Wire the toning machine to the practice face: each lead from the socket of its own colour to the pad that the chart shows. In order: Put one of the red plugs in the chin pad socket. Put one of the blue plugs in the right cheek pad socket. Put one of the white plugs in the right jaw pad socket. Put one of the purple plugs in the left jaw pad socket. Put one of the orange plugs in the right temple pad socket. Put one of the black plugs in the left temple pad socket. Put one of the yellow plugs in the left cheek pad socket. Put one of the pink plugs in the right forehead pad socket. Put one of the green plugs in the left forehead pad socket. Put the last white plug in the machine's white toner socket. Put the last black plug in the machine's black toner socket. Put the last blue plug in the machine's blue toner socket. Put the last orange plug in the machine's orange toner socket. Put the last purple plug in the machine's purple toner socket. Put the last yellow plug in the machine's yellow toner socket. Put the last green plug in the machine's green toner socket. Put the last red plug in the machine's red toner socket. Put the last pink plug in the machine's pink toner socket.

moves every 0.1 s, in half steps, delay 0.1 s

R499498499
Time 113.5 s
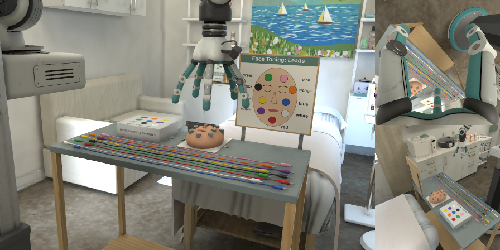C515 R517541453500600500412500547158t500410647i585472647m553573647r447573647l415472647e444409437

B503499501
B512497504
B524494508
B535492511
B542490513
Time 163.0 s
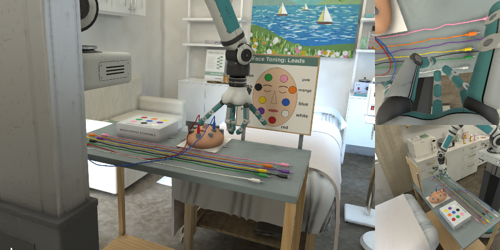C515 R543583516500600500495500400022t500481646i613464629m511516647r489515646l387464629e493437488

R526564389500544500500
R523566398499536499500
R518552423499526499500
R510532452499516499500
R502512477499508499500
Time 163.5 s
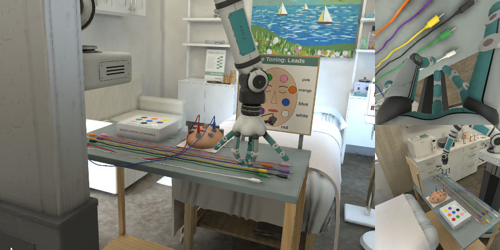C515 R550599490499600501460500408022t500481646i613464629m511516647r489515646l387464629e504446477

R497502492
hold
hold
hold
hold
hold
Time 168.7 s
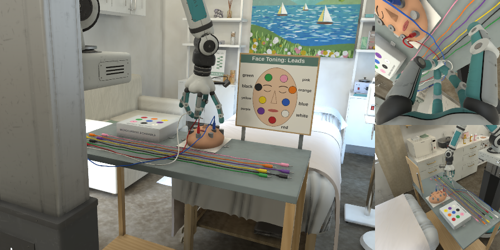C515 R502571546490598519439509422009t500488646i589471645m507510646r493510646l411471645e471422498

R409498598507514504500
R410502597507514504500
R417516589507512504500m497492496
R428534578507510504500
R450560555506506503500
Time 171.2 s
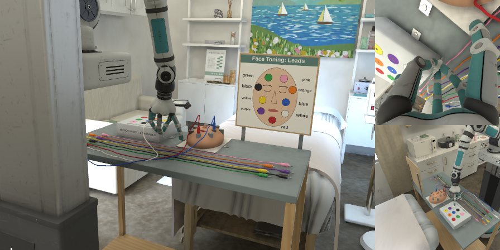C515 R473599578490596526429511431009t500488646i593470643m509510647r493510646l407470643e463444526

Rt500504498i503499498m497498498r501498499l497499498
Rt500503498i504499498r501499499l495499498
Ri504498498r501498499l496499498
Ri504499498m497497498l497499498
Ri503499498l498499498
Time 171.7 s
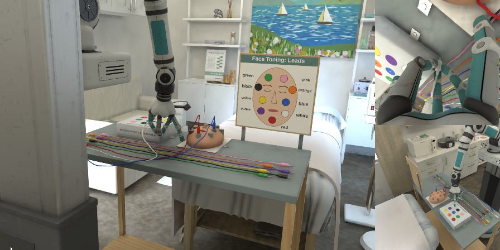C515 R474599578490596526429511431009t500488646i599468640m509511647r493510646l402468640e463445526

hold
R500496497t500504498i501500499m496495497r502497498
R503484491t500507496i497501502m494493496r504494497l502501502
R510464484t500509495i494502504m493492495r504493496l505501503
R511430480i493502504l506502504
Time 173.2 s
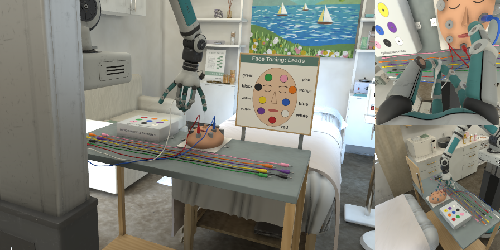C515 R501571569486599503521506403008t500489646i590471645m508510647r493509646l411471645e469433512

R580498480501404484500
R580498480503406486500
R577502480503410486500
R559522485505430489500
R538544489504454493500
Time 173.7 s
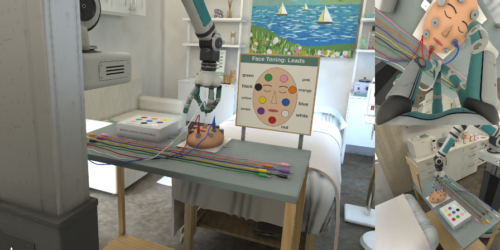C515 R522573565498600499586501449008t500489646i590471645m508510647r493509646l411471645e476437511

R518552493501476496500
R507544498
R499526499
hold
R499498499
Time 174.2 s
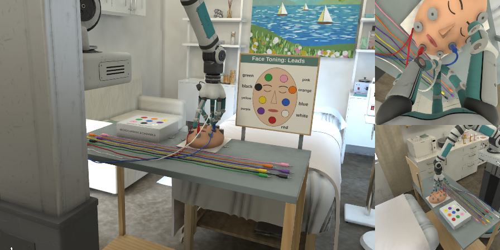C515 R524583564500600500591500459008t500489646i590471645m508510647r493509646l411471645e480443514

hold
R499500499
R500510497t500507496m495493496r504496497
R501518496t500506497m496494496
R501520496r503497498
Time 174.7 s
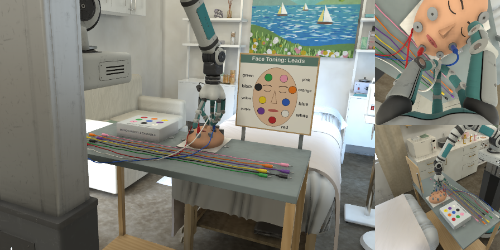C515 R524585564500600500591500459008t500489646i590471645m508510647r493509646l411471645e480445514

R500518497t500505497m496495497
R499514499t500505497
R499510499l499499499
R500504503i501500499
R500500506t500505498l498499499
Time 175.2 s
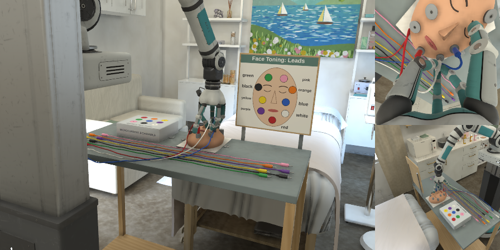C515 R524589564500600500591500459008t500489646i590471645m507511647r493509646l410471645e481447516

R500500508i502499499r503498498l498499499
R500502508i502499499m497495497
R500502506l498500499
Ri501500500
hold
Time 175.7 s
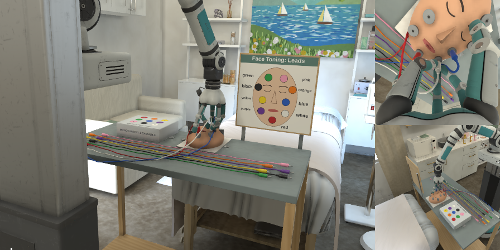C515 R525589566500600500591500459008t500489646i592470644m507511647r493509645l408470644e481448516

hold
hold
Rt500512493i504499498m493489493r506492495l496498498
R500500500t500521485m488482486r512485488
Rt500528477i501500499m484476479r516479481l499500500
Ri498501501l503501501
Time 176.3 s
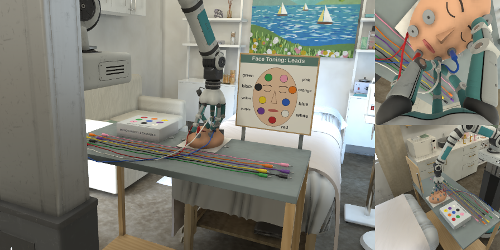C515 R525589566500600500591500459005t500490645i595469642m506511646r494508645l405469642e481448516

R500506497t500525481i496501502m486478482r514482484l504501502
R500512497t500527478i496501502m484476479r515480482l504501502
R499520496i496501502l503501502
R499522496
R497526494m484476480
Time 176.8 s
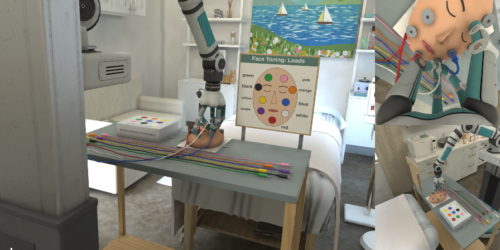C515 R525591566500600500591500459005t500491645i590471645m506511646r494507644l410471645e482450517

R496530493
R497524494
hold
hold
R499510496
R500500497t500526479r514481483
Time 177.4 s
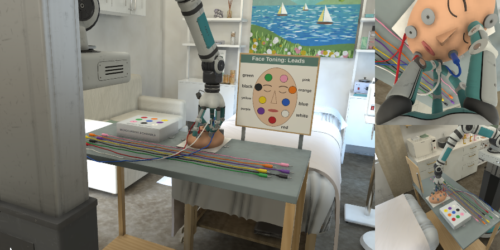C515 R524592566501600501591499459005t500491644i590471645m506511646r494507644l410471645e482450517

R500498500t500519486i506498497m489483486r510487489l494498497
Rt500504496i513496492m498495495r502499497l484495490
Rt500492501i517494489m504504500r496507502l483495489
Rt500491502i515495489m505505501r495508503l487496491
Rt500491503i511496491m506505502r495509503l490497491
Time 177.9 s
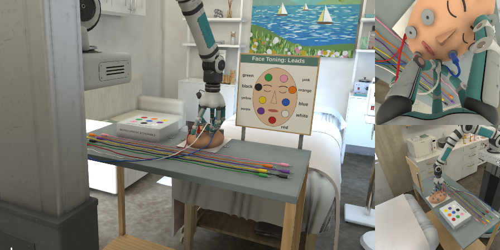C515 R525592566500600500591500459015t500484645i606465635m509513645r491512645l394466635e482450517

Rt500496501i507498494m504503501r498504501
Rt500499500m501501500r500501500
Rt500501500l498499498
Rl498499498
hold
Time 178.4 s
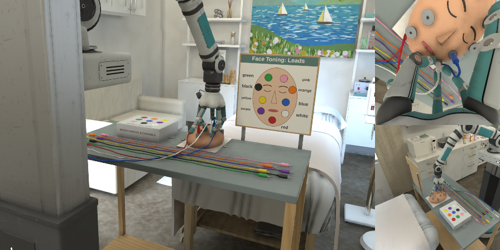C515 R524592566500600500591500459023t500481647i612464629m511516646r489516646l392465633e482450517

Rl496499496
Rm500499500
R500500497l497499498
R501500496
Rl496499496
Rl497499497
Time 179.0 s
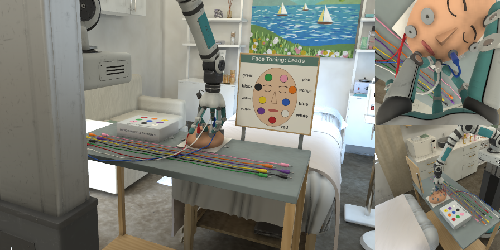C515 R525592566500600500591500459022t500481647i613463629m511515646r489516646l389464631e482450517

hold
hold
R499478499
R500456497
R504430493500504500500
R512420484500512500500
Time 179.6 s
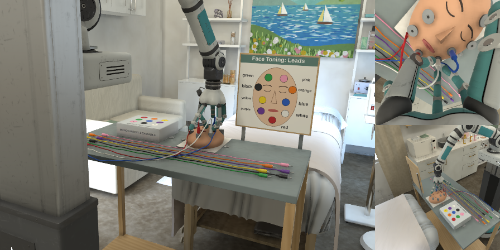C515 R525586565500600500591500458022t500481647i613463629m511515646r489516646l387464629e480444514

R532440464500534500500
R553470442500556500500
R572490422501574501500
R583500411500584500500
R587508406500586500500
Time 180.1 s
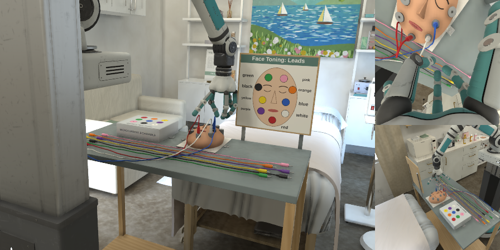C515 R538575552500600501562501421022t500481647i613464629m511515646r489516646l387464629e486439504

R586516408500584500500
R586528411500576500500
R582540412499566499500
R578550416499558499500
R575558419499552499500
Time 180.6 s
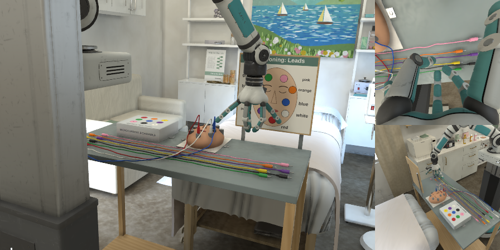C515 R562583527500600500495500400022t500481647i613464629m511515646r489516646l387464629e500449493

R571566424499544499500
R562564432500536500500
R544550451501526499500
R526532470500514497500
R511512486500506497500
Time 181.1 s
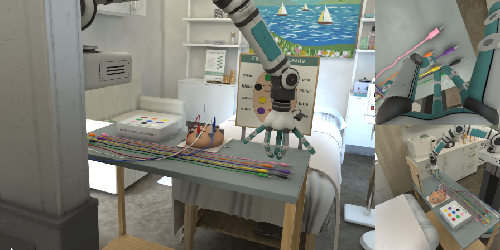C515 R578599510499600501461500408022t500481647i613464629m511515646r489516646l387464629e510465485

hold
hold
hold
hold
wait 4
R508508494
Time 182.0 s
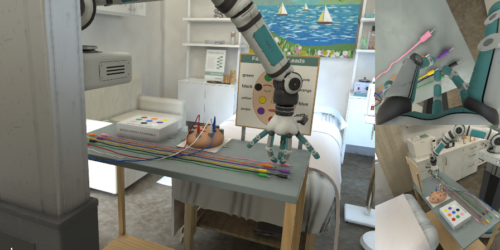C515 R579600509500600501460500408022t500481647i613464629m511515646r489516646l387464629e510466485

R520520491
R518534490
R513536493
R504530496
R499518499
